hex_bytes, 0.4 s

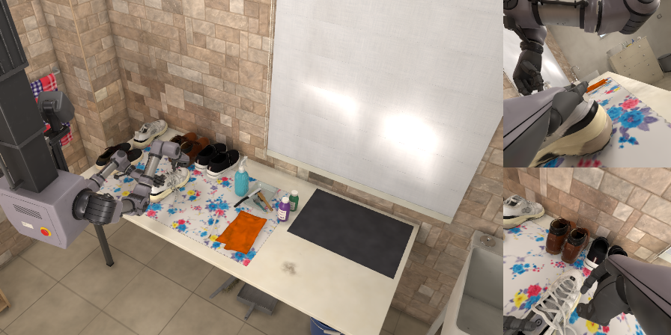R -374 1428 1702, -24 97 0, 51 12 85, 7, tips 15 31 124, 22 62 126, 5 44 74, -11 40 66, -27 38 60. L -528 1545 1637, 40 87 -29, -83 48 28, 30, tips 56 -103 74, 30 -143 97, 5 -153 102, -20 -145 97, -44 -123 84. Base. Camera 2333, 1 64 77, 100 -2 0

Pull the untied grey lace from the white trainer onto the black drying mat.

8287F9802815808816FFF80182D7ED7F67D67E78008007F38027FA7F3800800800800800800800800800D8580080080080080080080080080080180480E7FF80E804800800800
